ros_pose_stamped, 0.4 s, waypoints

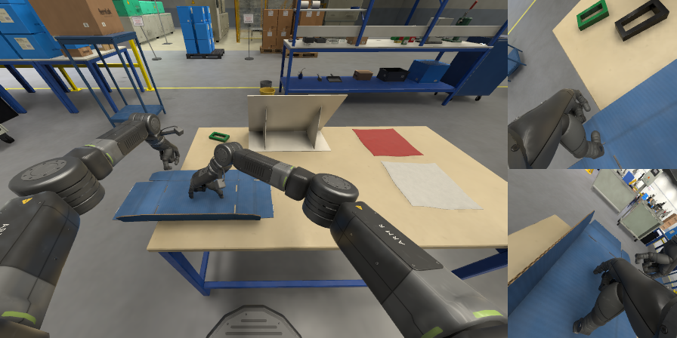R 510 183 14, 1 2 -100, -2 100 2, 70, tips 16 -13 122, 16 100 125, 6 44 74, -10 40 66, -21 39 59. L 647 347 30, -40 0 -91, -91 -1 40, 26, tips 16 -19 107, 17 -75 108, 6 -44 74, -10 -40 67, -21 -39 60. Base. Head 0 39. Camera 120 0 534, 72 0 -69, 0 -100 0
right_pose: {position: {x: 0.5103, y: 0.1828, z: 0.0136}, orientation: {x: -0.009, y: 1.000, z: 0.009, w: 0.003}}
right_gripper: {position: 0.0700}
right_thumb: {thumb_x: 0.0164, thumb_y: -0.0129, thumb_z: 0.1217}
right_index: {index_x: 0.0158, index_y: 0.1005, index_z: 0.1250}
right_middle: {middle_x: 0.0059, middle_y: 0.0436, middle_z: 0.0742}
right_ring: {ring_x: -0.0099, ring_y: 0.0401, ring_z: 0.0664}
right_little: {little_x: -0.0214, little_y: 0.0395, little_z: 0.0592}
left_pose: {position: {x: 0.6469, y: 0.3467, z: 0.0304}, orientation: {x: 0.694, y: -0.690, z: -0.145, w: 0.147}}
left_gripper: {position: 0.0260}
left_thumb: {thumb_x: 0.0160, thumb_y: -0.0186, thumb_z: 0.1068}
left_index: {index_x: 0.0165, index_y: -0.0755, index_z: 0.1078}
left_middle: {middle_x: 0.0063, middle_y: -0.0436, middle_z: 0.0745}
left_ring: {ring_x: -0.0101, ring_y: -0.0398, ring_z: 0.0665}
left_little: {little_x: -0.0213, little_y: -0.0390, little_z: 0.0596}
base: {forward: 0.0000, left: 0.0000, turn_left: 0.000}
head: {pan: 0.000, tilt: 0.682}

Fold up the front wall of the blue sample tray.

right_pose: {position: {x: 0.5087, y: 0.1800, z: -0.0063}, orientation: {x: -0.007, y: 1.000, z: -0.001, w: 0.001}}
right_gripper: {position: 0.0547}
right_thumb: {thumb_x: 0.0184, thumb_y: -0.0070, thumb_z: 0.1227}
right_index: {index_x: 0.0170, index_y: 0.0911, index_z: 0.1271}
right_middle: {middle_x: 0.0058, middle_y: 0.0437, middle_z: 0.0742}
right_ring: {ring_x: -0.0099, ring_y: 0.0401, ring_z: 0.0666}
right_little: {little_x: -0.0212, little_y: 0.0395, little_z: 0.0591}
left_pose: {position: {x: 0.6485, y: 0.3485, z: 0.0285}, orientation: {x: 0.695, y: -0.689, z: -0.146, w: 0.146}}
left_thumb: {thumb_x: 0.0154, thumb_y: -0.0184, thumb_z: 0.1069}
left_index: {index_x: 0.0161, index_y: -0.0759, index_z: 0.1073}
left_middle: {middle_x: 0.0063, middle_y: -0.0436, middle_z: 0.0746}
left_ring: {ring_x: -0.0103, ring_y: -0.0400, ring_z: 0.0658}
left_little: {little_x: -0.0211, little_y: -0.0391, little_z: 0.0590}
base: {forward: -0.0001, left: 0.0001, turn_left: 0.000}
